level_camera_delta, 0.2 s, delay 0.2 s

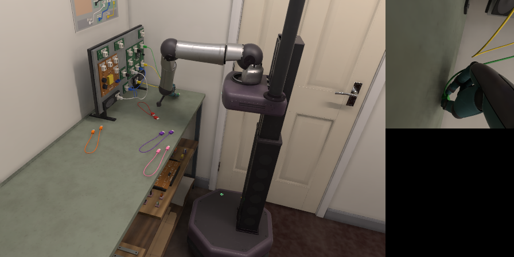R -56 804 1674, 63 56 54, -63 -3 78, 0, tips 15 34 125, 16 56 126, 6 44 69, -10 41 61, -21 40 55. Base. Camera 1667, 4 53 85, 100 -7 0

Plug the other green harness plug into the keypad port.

R502502501503500507499t501504499i501493498m500500500r500500499l500500500 B500500500
